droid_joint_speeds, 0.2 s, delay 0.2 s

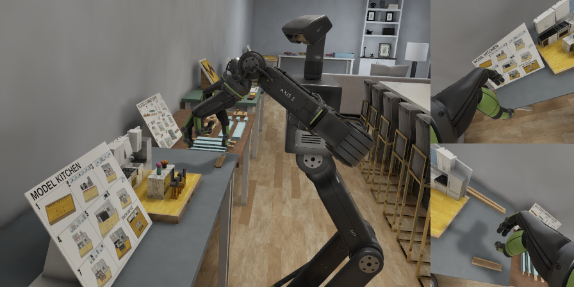R joints 89 64 -69 133 65 -93 72, 422 -232 238, 4 1 -100, 99 -12 4, 19, tips 15 30 124, 24 64 126, 6 64 125, -10 40 66, -22 39 59. L joints 101 108 -65 116 92 -89 17, 302 504 307, -1 0 -100, -98 -18 1, 71, tips 15 -3 125, 24 -90 125, 6 -90 126, -10 -40 66, -22 -39 60. Torso joints 455. Base. Camera 128 1508 598, 15 -95 -28, -99 -16 4

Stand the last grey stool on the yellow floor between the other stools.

[0.05, 0.90, 0.27, -0.10, 0.55, 0.20, -0.84, 0.79, 0.000, 0.000, 0.000, 0.000, 0.000, 0.000, 0.000, 0.000, 0.000, 0.000, 0.000, 0.000, 0.000, 0.000, 0.000, 0.00, 0.00, 0.00, 0.00, 0.00, 0.00, 0.00, 0.25, 0.000, 0.000, 0.000, 0.000, 0.000, 0.000, 0.000, 0.000, 0.000, 0.000, 0.000, 0.000, 0.000, 0.000, 0.000, 0.000, 0.000, 0.000, 0.00]
